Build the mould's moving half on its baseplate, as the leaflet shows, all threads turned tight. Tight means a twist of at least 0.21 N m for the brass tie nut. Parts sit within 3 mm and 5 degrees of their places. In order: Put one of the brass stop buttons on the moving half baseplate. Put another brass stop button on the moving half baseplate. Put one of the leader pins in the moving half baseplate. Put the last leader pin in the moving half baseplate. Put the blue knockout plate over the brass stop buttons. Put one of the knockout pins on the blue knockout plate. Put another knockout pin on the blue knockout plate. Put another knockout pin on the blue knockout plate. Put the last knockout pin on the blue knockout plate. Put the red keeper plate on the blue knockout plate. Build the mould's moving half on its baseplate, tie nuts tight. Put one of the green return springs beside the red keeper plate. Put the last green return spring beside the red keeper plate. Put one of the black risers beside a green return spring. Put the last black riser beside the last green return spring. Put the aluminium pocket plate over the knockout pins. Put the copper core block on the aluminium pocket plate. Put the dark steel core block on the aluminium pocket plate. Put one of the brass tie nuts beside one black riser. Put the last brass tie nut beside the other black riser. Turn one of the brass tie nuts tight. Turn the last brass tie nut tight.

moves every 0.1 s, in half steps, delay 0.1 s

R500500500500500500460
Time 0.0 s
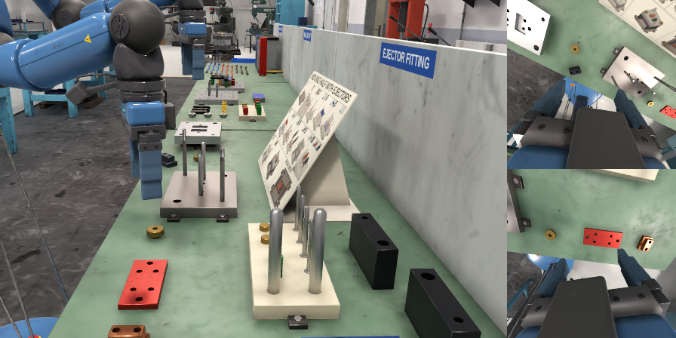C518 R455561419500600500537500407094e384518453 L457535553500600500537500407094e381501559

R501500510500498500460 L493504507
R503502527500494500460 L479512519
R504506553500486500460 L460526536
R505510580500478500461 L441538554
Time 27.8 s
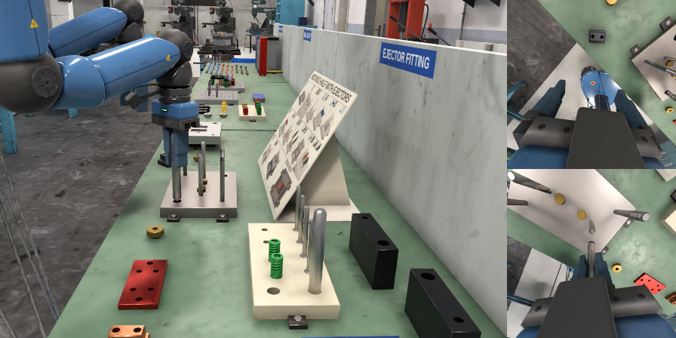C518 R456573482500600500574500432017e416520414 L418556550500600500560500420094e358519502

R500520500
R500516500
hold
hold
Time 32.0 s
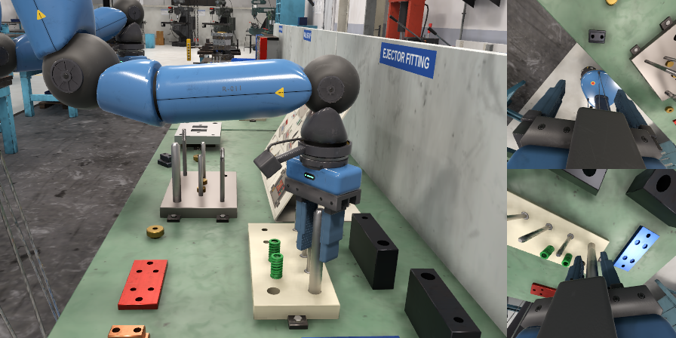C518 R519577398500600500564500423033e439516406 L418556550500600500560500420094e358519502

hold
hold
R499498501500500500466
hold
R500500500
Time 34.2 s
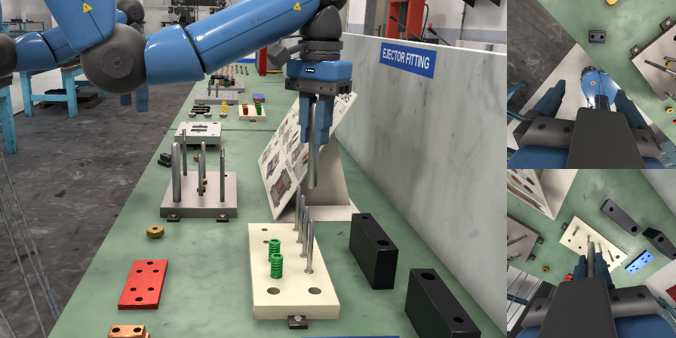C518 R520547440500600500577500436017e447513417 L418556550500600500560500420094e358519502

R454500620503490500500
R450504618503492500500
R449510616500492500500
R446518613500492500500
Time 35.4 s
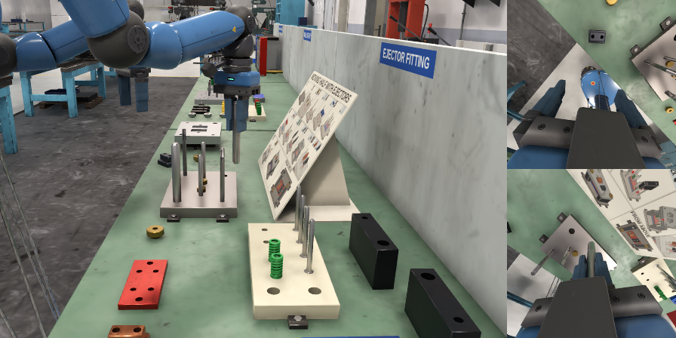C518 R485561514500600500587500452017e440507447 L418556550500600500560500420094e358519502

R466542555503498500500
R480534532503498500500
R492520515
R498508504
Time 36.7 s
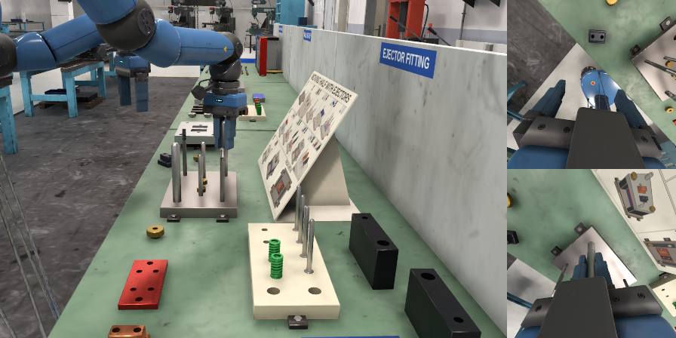C518 R478575525499600499588501453017e441501457 L418556550500600500560500420094e358519502

R500506500
hold
hold
R500502500500500500540
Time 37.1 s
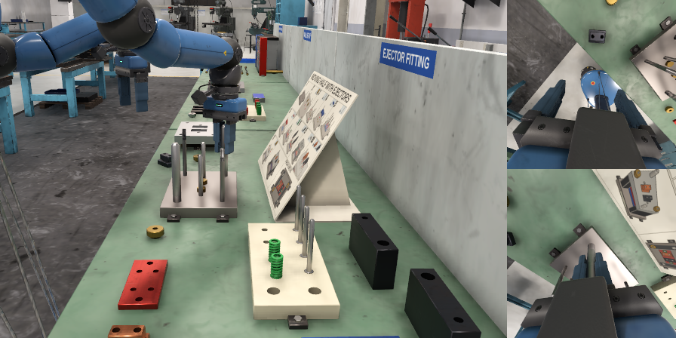C518 R478577525499600499588500453017e441500458 L418556550500600500560500420094e358519502

R500502500500500500540
R500502500500500500540
R500502500500500500540
R500500500500500500538
hold
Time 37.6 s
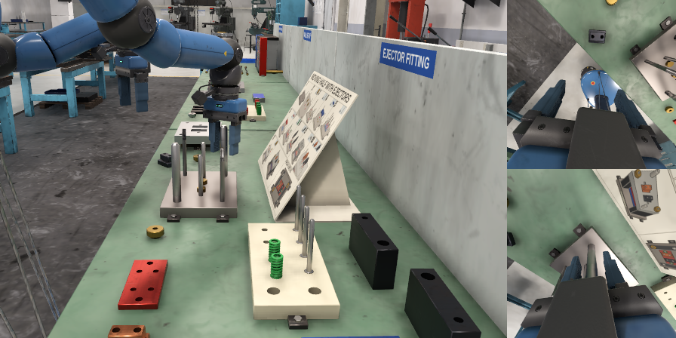C518 R478577525499600499588500453050e441500458 L418556550500600500560500420094e358519502

hold
hold
hold
hold
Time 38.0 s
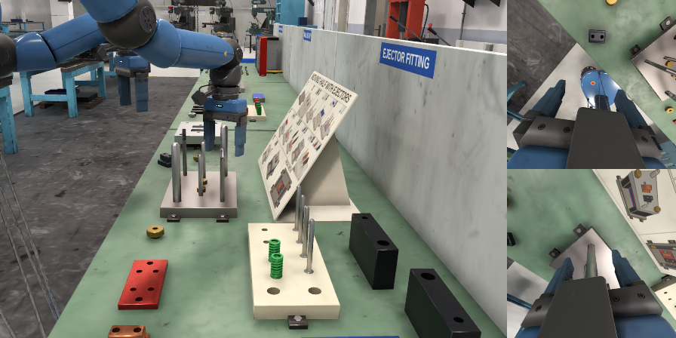C518 R478577525499600499588500453074e441500458 L418556550500600500560500420094e358519502

R500490497 L494500505
R500470497 L484500518
R503444492501502499500 L470498530
R505420479500504500500 L460498539
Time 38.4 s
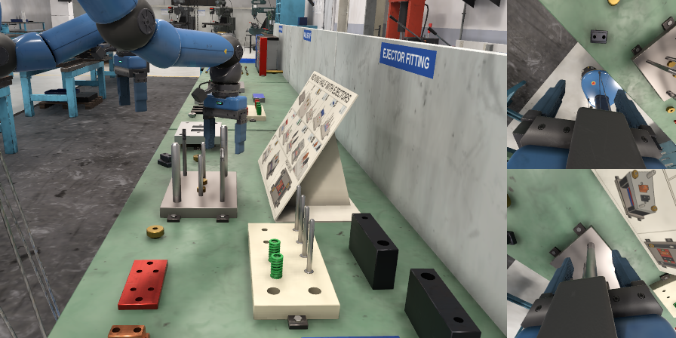C518 R479575525499600499588500453074e440501457 L417556552500600500560500420094e358520503

R512416454499508499500 L460500539
R524430425499514499500 L470500530
R533458400499520501500 L485500516
R540486383499522501500 L496498504
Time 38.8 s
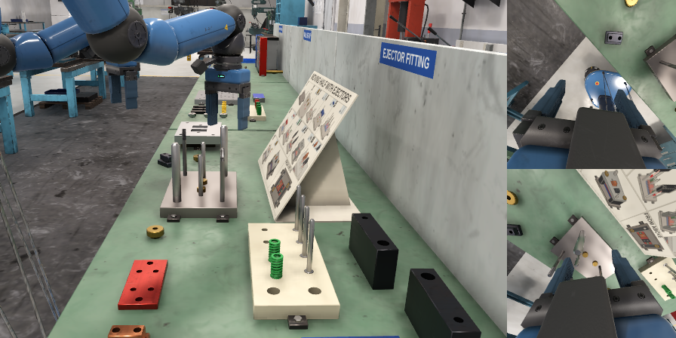C518 R481558516500600499585499448074e439507449 L409556560500600500560500420094e356520504

R540504375500524500500 L500498500
R539510373500524500500
R540512375499524501500
R539512376499524499500
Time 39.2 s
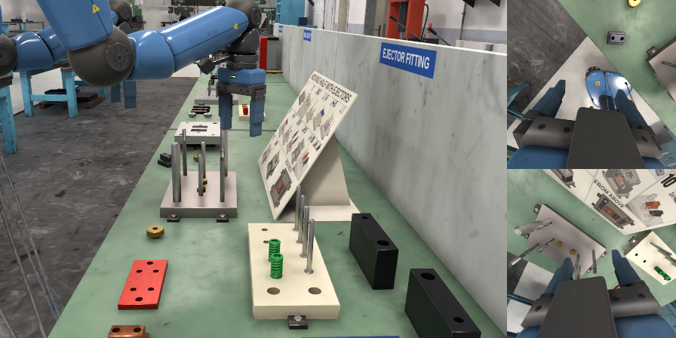C518 R490557489499600500575500434074e436514433 L409556560500600500560500420094e356520504

R539512376499524499500
R539512376497524500500
R540512375497524500500
R541512376500524500500
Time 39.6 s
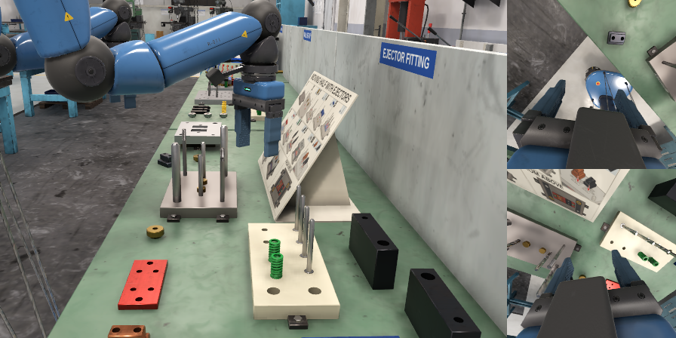C518 R498559462499600500562500421074e433517421 L408556560500600500560500420094e356519504

R541512376500522500500
R540512375499522499500
R539512376499524499500
R540512375499524499500
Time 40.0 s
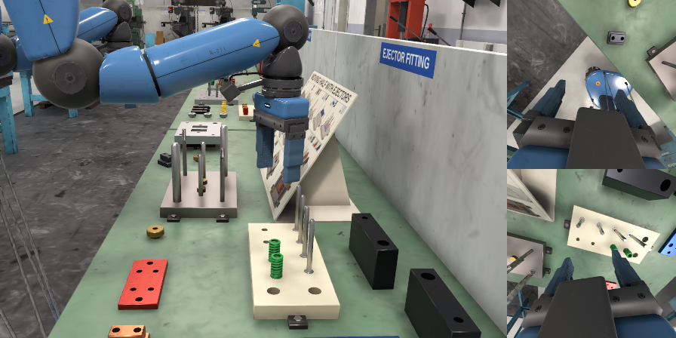C518 R507562435499600500547501412074e432518414 L408556560500600500560500420094e356519504

R540514375497524500500
R541514376497524500500
R541524379499524499500
R538540382499522499500
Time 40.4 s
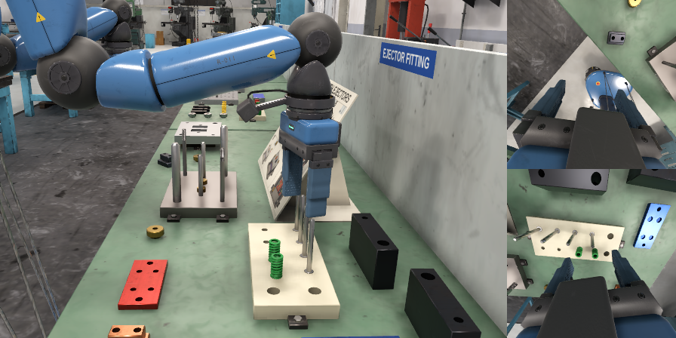C518 R516565408499600500531500405074e437517408 L408556560500600500560500420094e356520504

R537556389499520499500
R535570396499520499500
R530574408500518500500
R527568419499516499500
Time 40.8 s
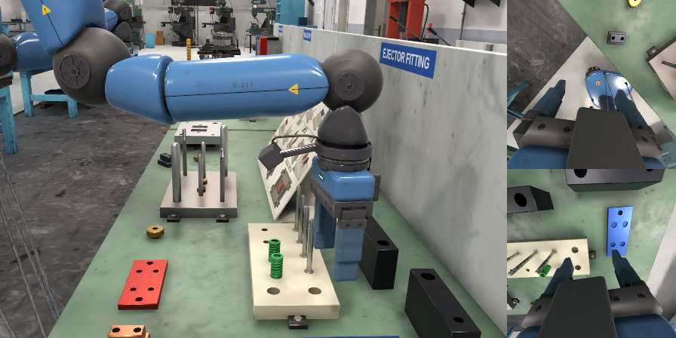C518 R523576384500600500515500401074e446514401 L408556560500600500560500420094e356520504

R521552437499512499500
R513534458499508499500
R508518476
hold
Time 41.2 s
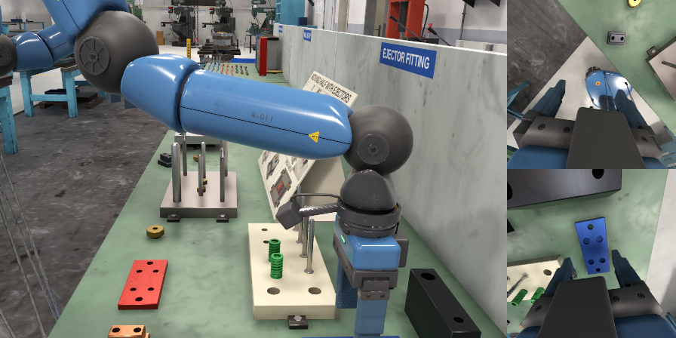C518 R528588370500600501506501400074e454509394 L409556560500600500560500420094e356519504

hold
hold
hold
R500520500
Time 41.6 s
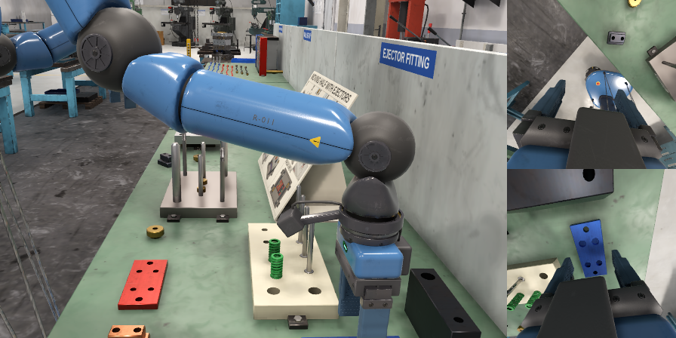C518 R528589369500600500506500400074e455509394 L408556560500600500560500420094e356520504

R500540503
R501540501
R500530500
R500516500499502501500
